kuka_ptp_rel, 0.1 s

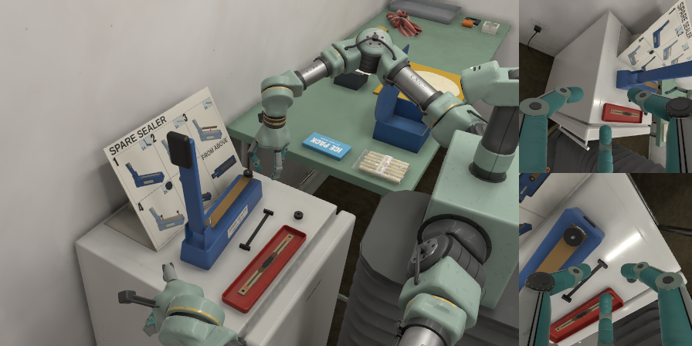R joints 113 28 -121 92 -94 83 16, 536 -161 136, 0 0 -100, -96 -27 0, 44, tips 0 -30 147, 26 15 146, -26 15 147. L joints 33 91 -27 106 -77 62 -51, 472 408 222, 53 -54 -65, 50 -42 76, 63, tips 0 40 146, 34 -20 147, -34 -20 147. Torso joints 370. Base. Camera 102 903 968, 32 -74 -59, -90 -44 6

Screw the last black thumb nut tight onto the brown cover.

R: PTP_REL {A1 0.35, A2 0.66, A3 -0.14, A4 2.26, A5 -0.43, A6 -0.54, A7 -8.84}
L: GRIP(63.6)
